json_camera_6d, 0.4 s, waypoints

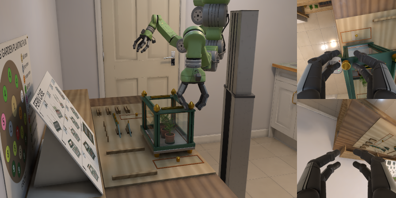R -70 -350 2050, -50 85 -17, 62 21 -75, 32, tips 18 -24 146, 18 25 147, -18 24 147, -18 -24 147. L 168 25 1129, 1 97 23, -100 2 -6, 34, tips 18 25 147, 18 -25 147, -18 -24 147, -18 24 146. Base. Camera 550, -1 -96 -27
{"right": {"position": [-0.070, -0.350, 2.050], "rotation": [0.604, 0.484, 0.633, 0.621, 0.212, -0.755], "gripper": 0.032, "thumb": [0.018, -0.024, 0.146], "index": [0.018, 0.025, 0.147], "middle": [-0.018, 0.024, 0.147], "ring": [-0.018, -0.024, 0.147]}, "left": {"position": [0.168, 0.025, 1.129], "rotation": [0.060, 0.233, -0.971, -0.998, 0.019, -0.057], "gripper": 0.034, "thumb": [0.018, 0.025, 0.147], "index": [0.018, -0.025, 0.147], "middle": [-0.018, -0.024, 0.147], "ring": [-0.018, 0.024, 0.146]}, "base": [0.000, 0.000, 0.000]}

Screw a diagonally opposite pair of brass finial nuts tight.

{"right": {"position": [-0.070, -0.350, 2.050], "rotation": [0.605, 0.484, 0.633, 0.621, 0.211, -0.755], "gripper": 0.033, "thumb": [0.018, -0.024, 0.146], "index": [0.018, 0.025, 0.147], "middle": [-0.018, 0.024, 0.147], "ring": [-0.018, -0.025, 0.147]}, "left": {"position": [0.168, -0.010, 1.120], "rotation": [0.060, 0.233, -0.971, -0.998, 0.019, -0.057], "gripper": 0.032, "thumb": [0.018, 0.024, 0.147], "index": [0.018, -0.024, 0.147], "middle": [-0.018, -0.024, 0.147], "ring": [-0.018, 0.023, 0.146]}, "base": [0.000, 0.000, 0.000]}
